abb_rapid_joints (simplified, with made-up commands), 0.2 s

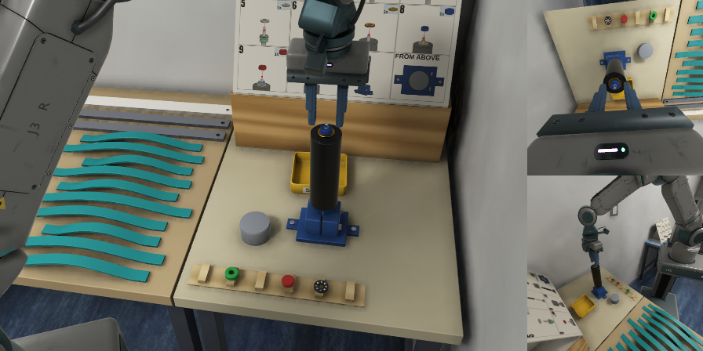R joints 58 37 5 85 -4 58 -28, 389 -475 261, 0 -1 -100, 41 91 0, 31. Torso joints 543. Base. Camera -243 -248 762, 72 -14 -68, -24 -97 -5
MoveAbsJ [58.4,36.9,4.7,84.6,-3.5,58.3,-28.4], v10, fine, tool0;
g_MoveTo 31.1;
Set_torso [542.9];
Set_base [0.0,0.0,0.0];

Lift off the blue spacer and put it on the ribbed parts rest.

MoveAbsJ [58.2,38.2,4.6,85.1,-3.6,56.2,-28.3], v80, fine, tool0;
